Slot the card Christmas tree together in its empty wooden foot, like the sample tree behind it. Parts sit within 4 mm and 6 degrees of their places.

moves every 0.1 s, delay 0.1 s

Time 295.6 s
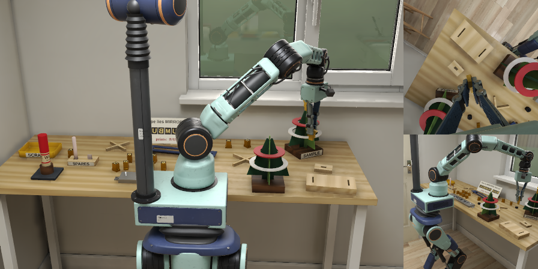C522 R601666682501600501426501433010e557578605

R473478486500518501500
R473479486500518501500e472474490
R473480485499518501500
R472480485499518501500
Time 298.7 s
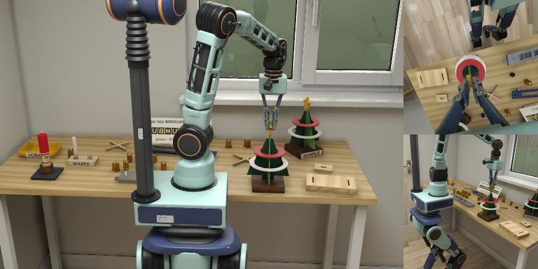C522 R561654660499600500400499507010e511552595

R500504500
R500504500
R500505500
R500504500
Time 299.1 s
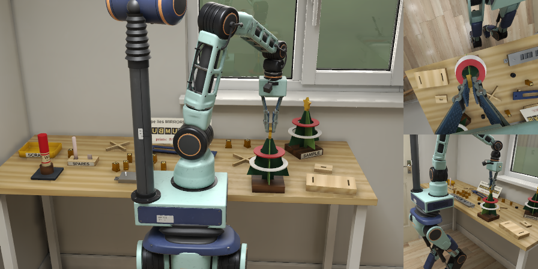C522 R561656660499600500400499507010e512552595

R500500500
hold
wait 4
R500500500500500500514
hold
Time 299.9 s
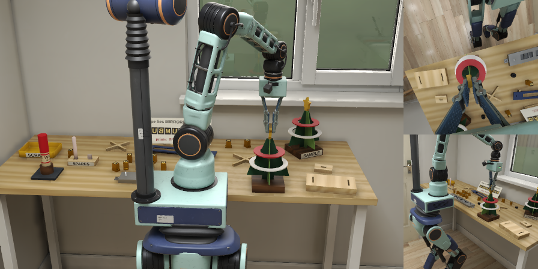C522 R561656660499600500400499507010e512552595

hold
hold
hold
hold
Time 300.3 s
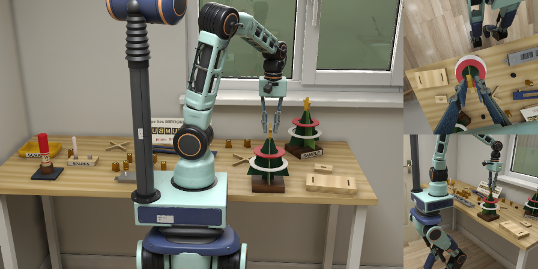C522 R561656660499600500400499507024e512552595

R500488500
R499475500
R498465498
R496461496
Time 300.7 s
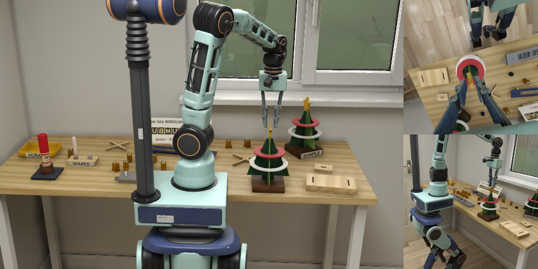C522 R560647660499600501400499507024e505551596

R488467488
R481477482e444501518
R480486482
R484493486
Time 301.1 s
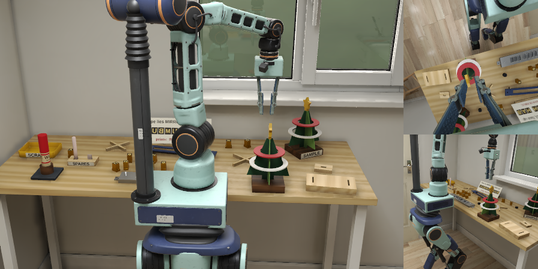C522 R554636653500600501400500507024e483551603

R491497491
hold
hold
hold
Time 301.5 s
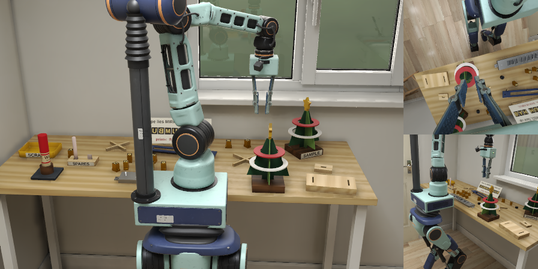C522 R551635651499600501400499507024e478552604

hold
hold
hold
hold
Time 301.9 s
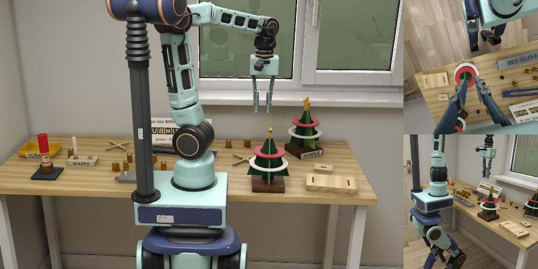C522 R551635651499600500400499507024e479552604

hold
hold
hold
hold
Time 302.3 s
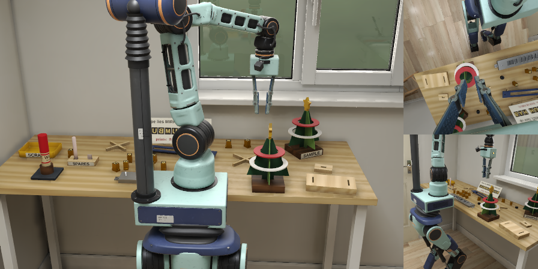C522 R551635651499600500400499507024e479552604

done
